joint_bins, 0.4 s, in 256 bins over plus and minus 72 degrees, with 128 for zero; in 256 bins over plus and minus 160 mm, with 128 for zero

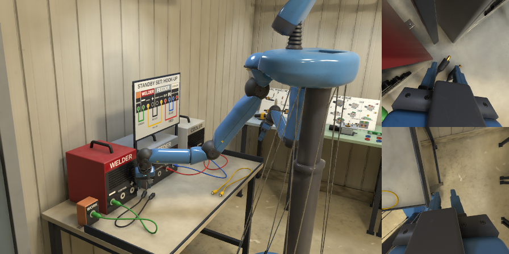R joints 39 -2 118 17 -103 -48, 408 -398 982, 33 9 -94, 26 -97 0, 26. L joints 48 27 64 24 -88 -82, 501 551 911, 34 -24 -91, -56 -83 1, 41. Torso joints 785. Base. Camera -759 1526 1713, 66 -69 -29, -72 -70 3

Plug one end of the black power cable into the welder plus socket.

128 128 128 128 128 128 72 128 128 126 128 130 127 113 128 128 128 128
